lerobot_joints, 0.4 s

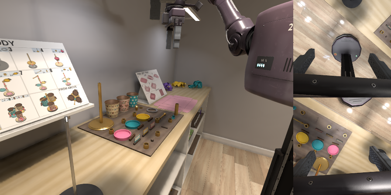R joints -13 143 45 115 -80 54 148, 388 -218 471, 0 0 -100, 0 100 0, 110. L joints 155 7 -139 80 -77 68 141, 499 116 521, 0 0 -100, 0 -100 0, 110. Torso joints 840. Base. Camera 545 404 443, -10 -95 -29, -99 9 4
{"right_j1.pos": -13.4, "right_j2.pos": 142.9, "right_j3.pos": 44.9, "right_j4.pos": 115.0, "right_j5.pos": -80.2, "right_j6.pos": 54.0, "right_j7.pos": 148.3, "right_grip.pos": 100, "left_j1.pos": 154.6, "left_j2.pos": 6.9, "left_j3.pos": -138.8, "left_j4.pos": 79.5, "left_j5.pos": -76.6, "left_j6.pos": 68.0, "left_j7.pos": 141.0, "left_grip.pos": 100, "t1.pos": 839.9, "forward.pos": 0.0, "left.pos": 0.0, "turn_left.pos": 0.0}

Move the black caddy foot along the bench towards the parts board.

{"right_j1.pos": -13.3, "right_j2.pos": 142.9, "right_j3.pos": 45.0, "right_j4.pos": 115.1, "right_j5.pos": -80.2, "right_j6.pos": 54.0, "right_j7.pos": 148.4, "right_grip.pos": 100, "left_j1.pos": 154.6, "left_j2.pos": 6.9, "left_j3.pos": -138.8, "left_j4.pos": 79.6, "left_j5.pos": -76.7, "left_j6.pos": 68.0, "left_j7.pos": 141.0, "left_grip.pos": 100, "t1.pos": 839.9, "forward.pos": -1.2, "left.pos": -8.5, "turn_left.pos": 1.4}
